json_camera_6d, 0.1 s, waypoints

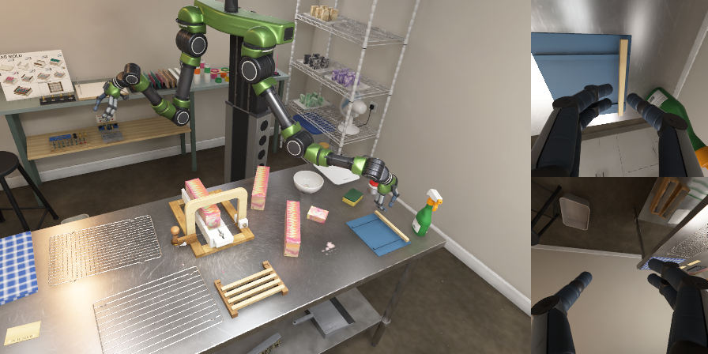R -769 -305 1662, -49 87 3, 75 44 -50, 79, tips 0 -48 146, 12 48 147, -12 48 147. L 533 126 1560, 17 81 56, 90 -35 24, 20, tips 0 19 145, 12 -18 146, -12 -18 147. Base. Camera 1078, 8 -81 -58
{"right": {"position": [-0.769, -0.305, 1.662], "rotation": [0.453, 0.222, 0.863, 0.745, 0.437, -0.504], "gripper": 0.079, "thumb": [0.000, -0.048, 0.146], "index": [0.012, 0.048, 0.147], "middle": [-0.012, 0.048, 0.147]}, "left": {"position": [0.533, 0.126, 1.560], "rotation": [-0.392, -0.463, 0.795, 0.905, -0.350, 0.243], "gripper": 0.020, "thumb": [0.000, 0.019, 0.145], "index": [0.012, -0.018, 0.146], "middle": [-0.012, -0.018, 0.147]}, "base": [0.000, 0.000, 0.000]}

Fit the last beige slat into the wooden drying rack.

{"right": {"position": [-0.769, -0.305, 1.662], "rotation": [0.458, 0.225, 0.860, 0.746, 0.429, -0.510], "gripper": 0.079, "thumb": [0.000, -0.048, 0.146], "index": [0.012, 0.048, 0.147], "middle": [-0.012, 0.048, 0.147]}, "left": {"position": [0.551, 0.173, 1.611], "rotation": [-0.447, -0.448, 0.774, 0.878, -0.388, 0.282], "gripper": 0.019, "thumb": [0.000, 0.018, 0.145], "index": [0.012, -0.018, 0.146], "middle": [-0.012, -0.018, 0.147]}, "base": [0.000, 0.000, 0.000]}
